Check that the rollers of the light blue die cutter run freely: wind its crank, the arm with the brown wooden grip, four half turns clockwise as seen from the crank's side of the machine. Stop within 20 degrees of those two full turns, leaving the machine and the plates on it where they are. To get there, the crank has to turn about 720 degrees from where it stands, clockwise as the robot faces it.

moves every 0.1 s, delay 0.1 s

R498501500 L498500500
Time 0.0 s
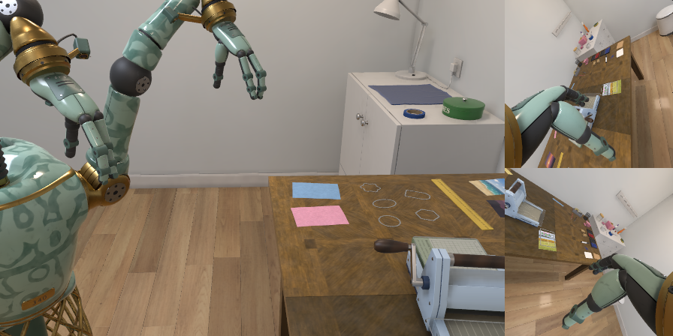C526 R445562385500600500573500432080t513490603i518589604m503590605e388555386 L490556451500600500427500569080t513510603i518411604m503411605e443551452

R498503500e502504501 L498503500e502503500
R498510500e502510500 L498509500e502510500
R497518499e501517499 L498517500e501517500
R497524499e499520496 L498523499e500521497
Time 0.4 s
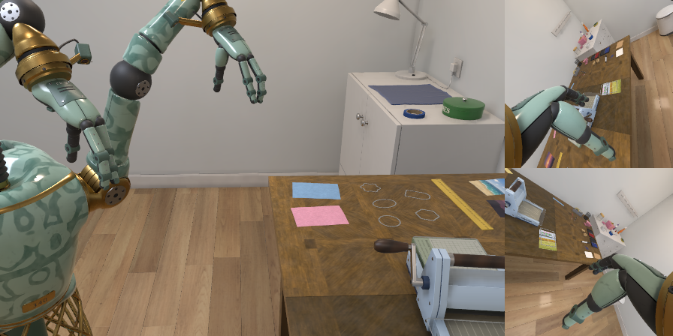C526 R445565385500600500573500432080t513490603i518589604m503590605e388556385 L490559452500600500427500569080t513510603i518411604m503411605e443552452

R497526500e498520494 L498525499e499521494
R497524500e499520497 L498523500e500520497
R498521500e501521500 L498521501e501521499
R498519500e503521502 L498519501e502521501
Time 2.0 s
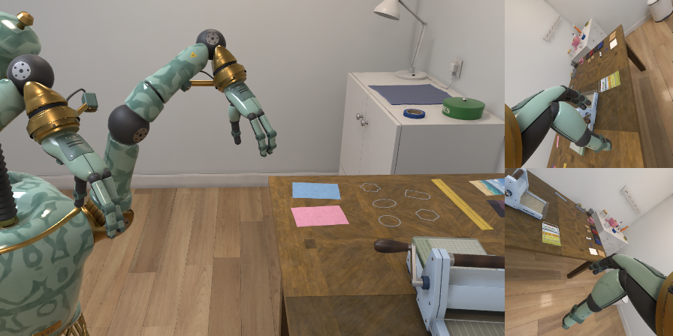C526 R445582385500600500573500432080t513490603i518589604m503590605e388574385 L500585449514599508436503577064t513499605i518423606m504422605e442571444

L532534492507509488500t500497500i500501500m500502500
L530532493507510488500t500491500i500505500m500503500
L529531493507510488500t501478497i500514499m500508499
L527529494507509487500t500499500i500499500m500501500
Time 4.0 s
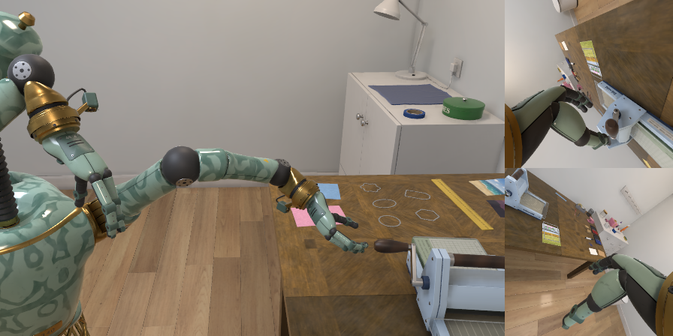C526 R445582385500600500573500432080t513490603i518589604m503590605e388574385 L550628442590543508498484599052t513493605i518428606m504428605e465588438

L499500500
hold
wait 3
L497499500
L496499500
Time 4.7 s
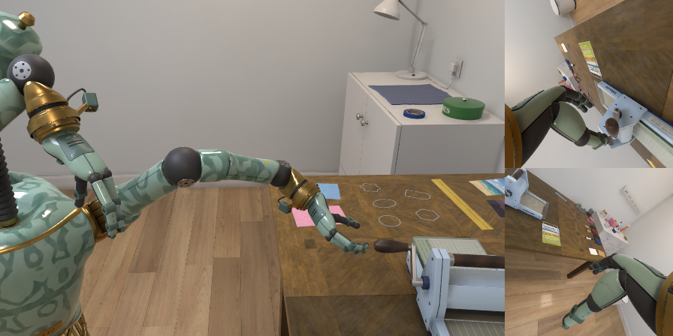C526 R445582385500600500573500432080t513490603i518589604m503590605e388574385 L551629442591541507500483599052t513493605i518428606m504428605e465589439

hold
hold
hold
L504502500t500496500i500503500m500505501
L510505501501500499500
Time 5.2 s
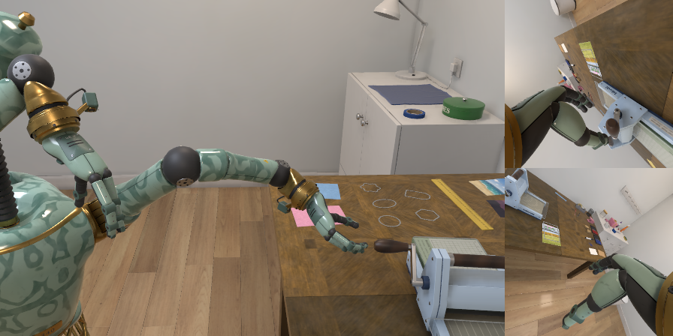C526 R445582385500600500573500432080t513490603i518589604m503590605e388574385 L550629442591540507500483599052t513493605i518428606m504428605e465588439

L517508501m500505500
L521509501500500500500t500496500i500504500m500505500
L520508502t500496500m500506500
L516507502t500496500i500505500m500505500
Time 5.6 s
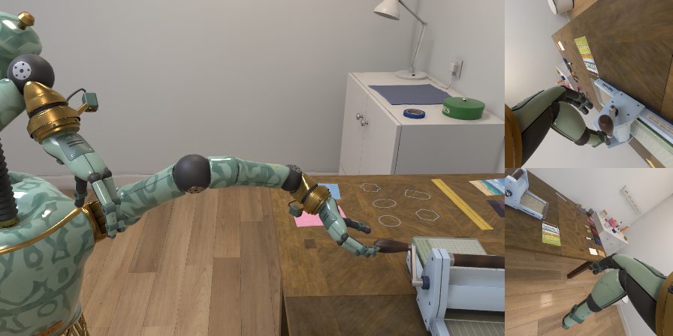C526 R445582385500600500573500432080t513490603i518589604m503590605e388574385 L558632442591540507500482598044t513490605i518432606m504434605e470595442

L511505501t500496500i500506500m500505500
L507503500t500496500i500506500m500506500
L502501500t500495500i500507500
Lt500495500i500507500m500506500
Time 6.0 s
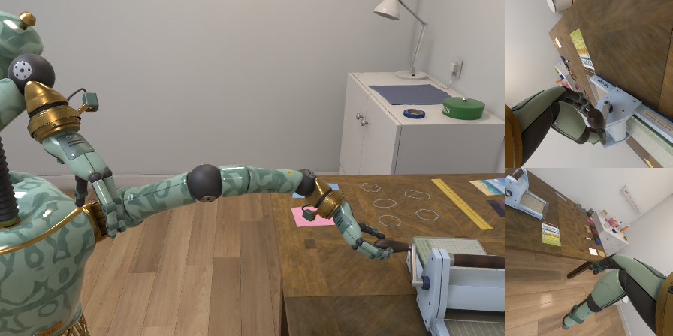C526 R445582385500600500573500432080t513490603i518589604m503590605e387574385 L564634443591540507500482598035t513486605i518437606m504439606e475601446

Lt500495500i500507500m500506500
Lt500495500i500502500m500501500
Lt500499499i500504499m500502499
Lt500491497i500508497m500504498
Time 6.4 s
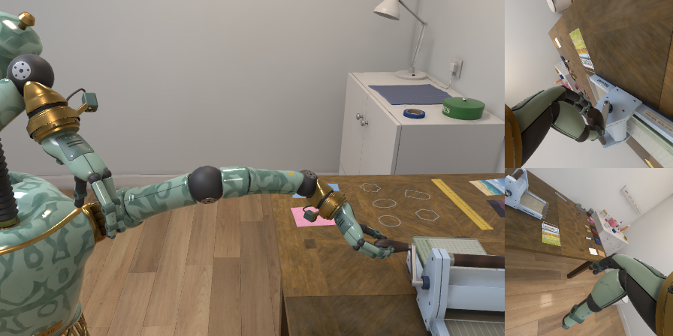C526 R445582385500600500573500432080t513490603i518589604m503590605e387574385 L565635442591540507500482598024t513481605i518443606m504445606e475601446

Lt501483495i499514495m500507497
Lt502478493i499517494m500509496
Lm500508497
hold
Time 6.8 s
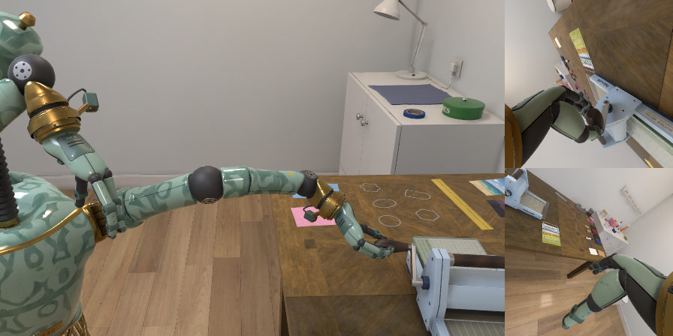C526 R445582385499600500573500432080t513490603i518589604m503590605e387574385 L565635442591540507500482598021t513479604i518444605m503446605e475601446

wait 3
L497498499
L497496497
L497494493
L496492489
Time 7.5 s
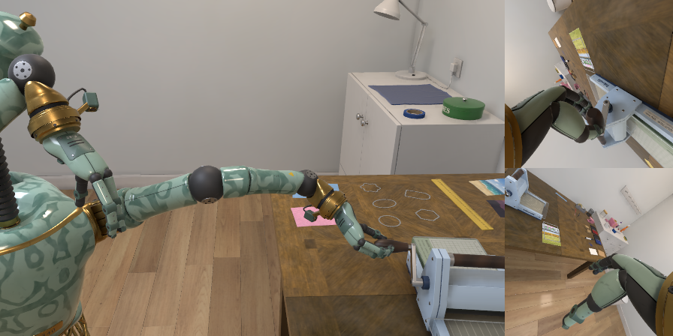C526 R445582385500600500573500432080t513490603i518589604m503590605e387574386 L565635442591540507500482598021t513479604i518444605m503446605e475601446

L495491484
L495491478
L494494471
R497501500 L493499467
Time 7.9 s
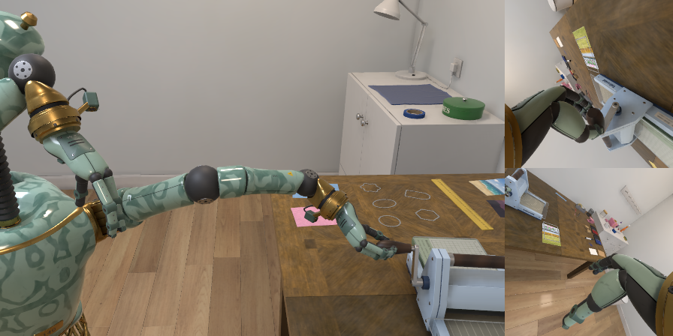C526 R445582385500600500573500432080t513490603i518589604m503590605e387574385 L564631436591540507500482598021t514479604i518445605m503447605e473600442

L493508466
L494515468
L494523474
R497502500 L495529479
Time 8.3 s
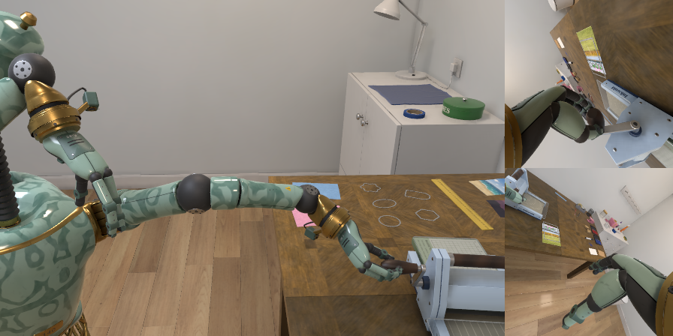C526 R445581385500600500573500432080t513490603i518589604m503590605e388574386 L563634422591540507500482598021t513480604i518445605m503447605e471601433

L496533487
L496535495
L497536504
L498536511
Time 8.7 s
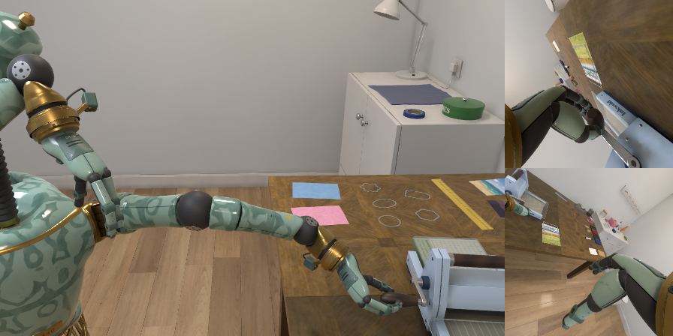C526 R445582385500600500573500432080t513490603i518589604m503590605e387574386 L562648415591540507500482598021t513480604i518445605m503447605e472607430

L499532519
L500527525
L500520530
L500513534
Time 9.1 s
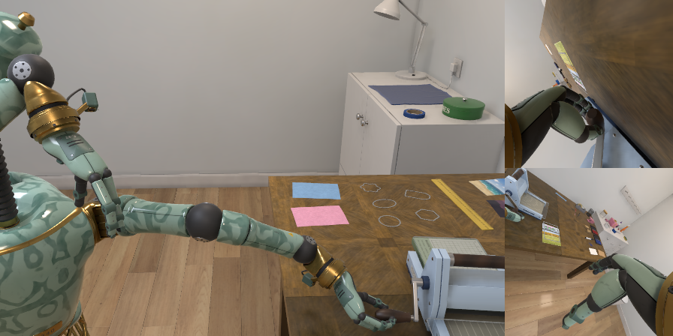C526 R445582385500600500573500432080t513490603i518589604m503590605e388574386 L563661420591540507500483598021t512480604i518445605m503447605e475615433

L501505536
L501498536
L501489534
L501482532
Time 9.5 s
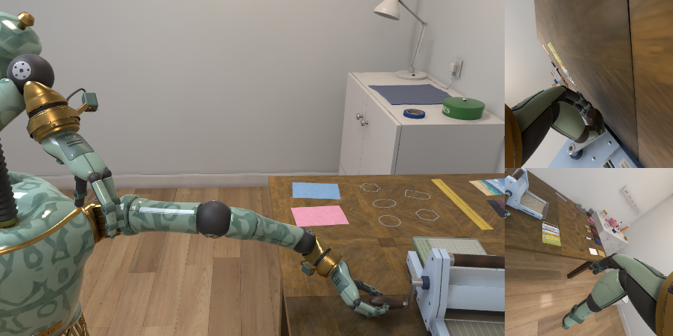C526 R445582385500600500573500432080t513490603i518589604m503590605e388574386 L564665435591540507501483598021t512479604i518445605m503447605e478618442

L500475527
L500469521
L499465514
L498462506
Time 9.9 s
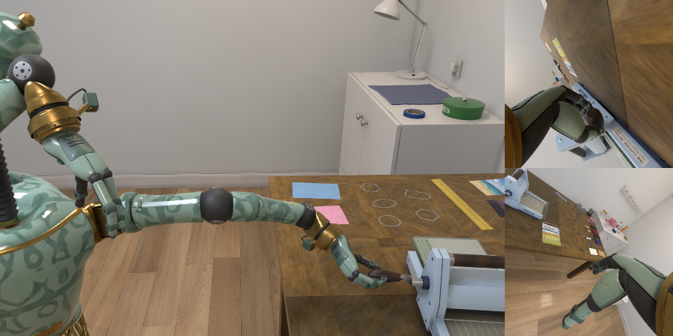C526 R445582385499600500573500432080t513490603i518589604m503590605e388574386 L565655447591540506501483598021t513479604i518444605m503446605e479613448

L497462497
L496463490
L495466482
L495471475
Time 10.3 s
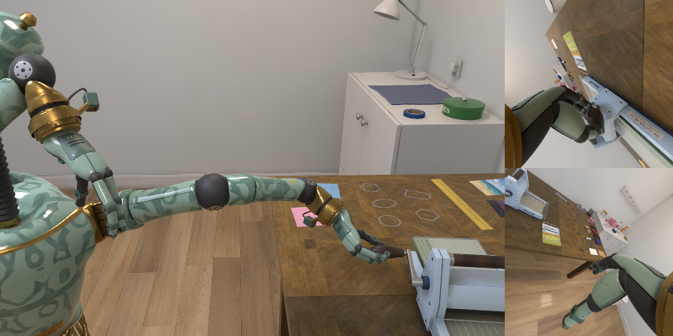C526 R445582385499600500573500432080t513490603i518589604m503590605e387574386 L565640447591541507501482598021t514479604i518444606m503446605e477605447

L494478470
L494485466
L493494464
L493502463t500479493m501506498
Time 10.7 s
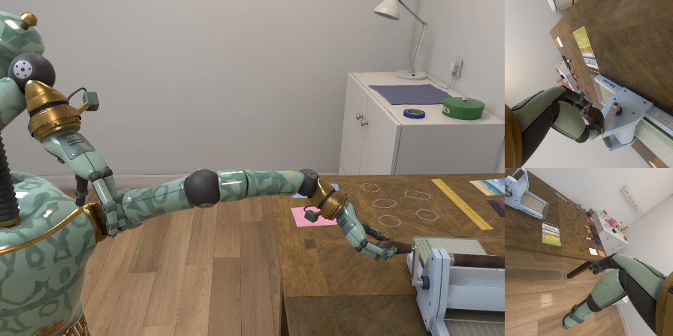C526 R445582385500600500573500432080t513490603i518589604m503590605e387574385 L564631435591540507500482598021t514479604i518444605m503447605e473601440

L494511466
L494518469
L494525475
L495531481
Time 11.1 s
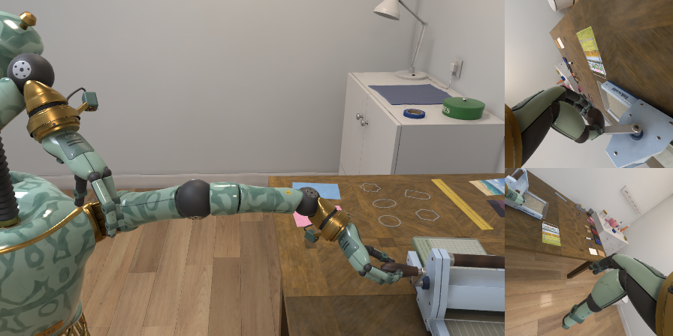C526 R445582385500600500573500432080t513490603i518589604m503590605e387574385 L563635420591540507500482598021t513479604i518445605m503447605e471603431

L496535491
L497536498
L498536507
L499534514
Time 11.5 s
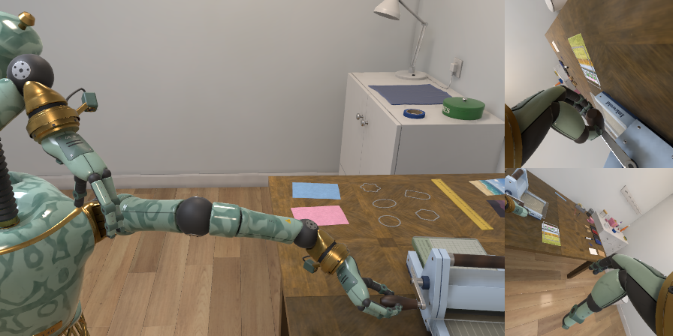C526 R445582385500600500573500432080t513490603i518589604m503590605e387574385 L562648415591540507500482598021t512479604i518445605m503447605e472610428

L499530522
L500525528
L501518532
L501510535
